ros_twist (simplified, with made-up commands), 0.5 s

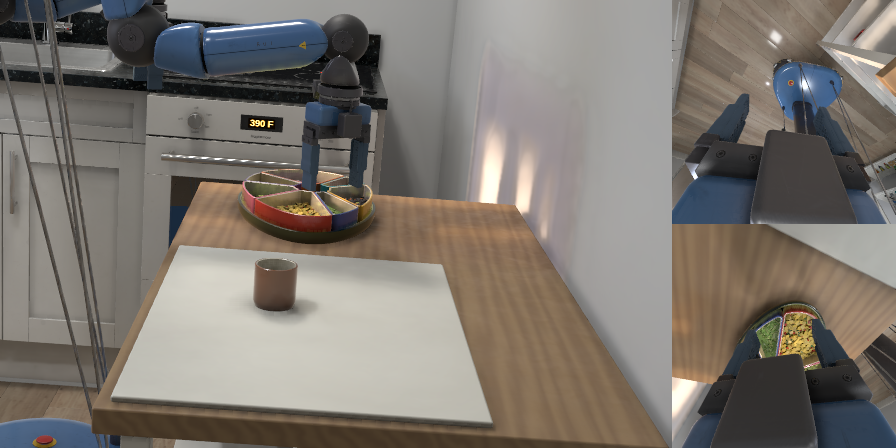R 418 -410 100, 0 0 -100, -99 -10 0, 76. L 300 235 155, 0 0 -100, 0 -100 0, 94. Base. Camera -347 -1961 505, 43 86 -27, 90 -43 8

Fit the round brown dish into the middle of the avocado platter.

right_twist: {linear: {x: -0.141, y: -0.190, z: 0.000}, angular: {x: 0.00, y: 0.00, z: 0.00}}
right_gripper: {position: 0.076}
left_twist: {linear: {x: 0.000, y: 0.000, z: 0.000}, angular: {x: 0.00, y: 0.00, z: 0.00}}
left_gripper: {position: 0.094}
cmd_vel: {linear: {x: 0.000, y: 0.000}, angular: {z: 0.000}}
